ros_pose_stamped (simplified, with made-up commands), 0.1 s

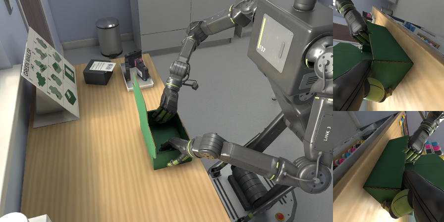R 468 -109 833, 57 -6 -82, 12 99 1, 4, tips 15 30 123, 22 48 124, 5 50 125, -12 51 121, -27 52 109. L 493 105 826, 56 -1 -83, 1 100 -1, 8, tips 11 -39 123, 21 -61 124, 4 -62 124, -13 -64 121, -28 -66 109. Base. Camera 684 717 1641, -21 -72 -66, -96 29 -1
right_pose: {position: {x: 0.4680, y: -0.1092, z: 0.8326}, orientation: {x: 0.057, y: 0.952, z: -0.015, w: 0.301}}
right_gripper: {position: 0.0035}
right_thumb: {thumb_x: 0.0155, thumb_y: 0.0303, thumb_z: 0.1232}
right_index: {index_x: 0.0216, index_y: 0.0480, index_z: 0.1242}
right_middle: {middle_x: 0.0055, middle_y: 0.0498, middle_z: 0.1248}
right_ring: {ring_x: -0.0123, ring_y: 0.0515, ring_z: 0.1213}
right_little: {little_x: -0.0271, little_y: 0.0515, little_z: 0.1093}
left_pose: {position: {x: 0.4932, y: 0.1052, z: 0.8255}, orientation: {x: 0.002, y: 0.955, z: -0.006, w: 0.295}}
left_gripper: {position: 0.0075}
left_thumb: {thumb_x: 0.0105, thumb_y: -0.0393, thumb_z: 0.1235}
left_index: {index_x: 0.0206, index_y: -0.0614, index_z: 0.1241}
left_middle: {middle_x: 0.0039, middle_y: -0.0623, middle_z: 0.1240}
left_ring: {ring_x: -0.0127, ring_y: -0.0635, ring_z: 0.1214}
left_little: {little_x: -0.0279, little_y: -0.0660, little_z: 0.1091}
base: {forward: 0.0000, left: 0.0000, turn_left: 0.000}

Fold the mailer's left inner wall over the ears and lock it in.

right_pose: {position: {x: 0.4672, y: -0.1086, z: 0.8283}, orientation: {x: 0.061, y: 0.951, z: -0.014, w: 0.301}}
right_gripper: {position: 0.0000}
right_thumb: {thumb_x: 0.0194, thumb_y: 0.0614, thumb_z: 0.1102}
right_index: {index_x: 0.0192, index_y: 0.0345, index_z: 0.1171}
right_middle: {middle_x: 0.0049, middle_y: 0.0371, middle_z: 0.1173}
right_ring: {ring_x: -0.0116, ring_y: 0.0451, ring_z: 0.1182}
right_little: {little_x: -0.0250, little_y: 0.0477, little_z: 0.1079}
left_pose: {position: {x: 0.4929, y: 0.1052, z: 0.8130}, orientation: {x: 0.006, y: 0.953, z: -0.001, w: 0.302}}
left_gripper: {position: 0.0000}
left_thumb: {thumb_x: 0.0150, thumb_y: -0.0438, thumb_z: 0.1220}
left_index: {index_x: 0.0206, index_y: -0.0610, index_z: 0.1246}
left_middle: {middle_x: 0.0039, middle_y: -0.0600, middle_z: 0.1245}
left_ring: {ring_x: -0.0127, ring_y: -0.0608, ring_z: 0.1214}
left_little: {little_x: -0.0279, little_y: -0.0634, little_z: 0.1091}
base: {forward: -0.0001, left: 0.0002, turn_left: 0.000}
